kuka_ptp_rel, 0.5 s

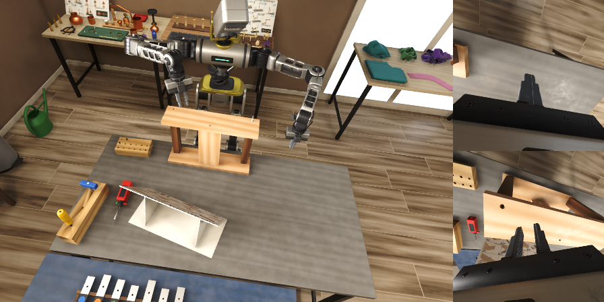R joints 118 42 -94 98 109 -87 30, 462 -144 1131, 18 18 -97, -46 88 8, 21. L joints 96 69 -106 88 92 -80 19, 450 421 911, 0 0 -100, 0 100 0, 0. Torso joints 406. Base. Camera 1349 70 1921, -63 1 -78, -8 99 8

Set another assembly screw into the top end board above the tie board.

R: PTP_REL {A1 -0.31, A2 13.36, A3 -3.00, A4 -1.20, A5 -1.77, A6 -5.81, A7 -7.07}
